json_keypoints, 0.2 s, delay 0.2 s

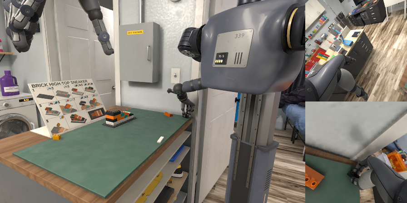R -185 -497 28, 0 0 -100, -99 -13 0, 10, tips 16 35 124, 23 61 125, 5 60 125, -10 40 63, -21 39 57. L 606 53 398, 0 0 -100, -100 0 0, 96, tips 15 12 123, 21 -106 124, 4 -106 125, -13 -107 122, -28 -104 102. Base. Camera 651 352 371, -54 -82 -21, -84 54 2
{"right": {"points": [-185.2, -497.8, 148.5, -170.2, -495.5, 28.5, -200.2, -499.5, 28.5], "thumb": [15.6, 35.3, 123.6], "index": [22.8, 61.2, 124.8], "middle": [5.4, 59.8, 124.9], "ring": [-9.7, 40.3, 63.2], "little": [-20.9, 39.4, 56.6]}, "left": {"points": [606.4, 53.1, 517.8, 548.3, 53.1, 397.8, 664.3, 53.2, 397.8], "thumb": [15.1, 12.0, 123.1], "index": [21.1, -105.7, 124.2], "middle": [4.0, -106.2, 125.3], "ring": [-12.5, -106.9, 121.5], "little": [-28.1, -104.4, 102.2]}, "base": [0.0, 0.0, 0.000]}

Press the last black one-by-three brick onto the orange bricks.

{"right": {"points": [-148.7, -507.2, 181.1, -140.8, -505.2, 60.9, -160.0, -510.6, 61.2], "thumb": [16.5, 55.1, 116.2], "index": [22.1, 50.6, 120.9], "middle": [5.1, 49.4, 120.1], "ring": [-9.6, 40.2, 59.3], "little": [-20.6, 39.6, 53.7]}, "left": {"points": [606.6, 53.2, 517.8, 548.5, 53.1, 397.8, 664.5, 53.2, 397.8]}}
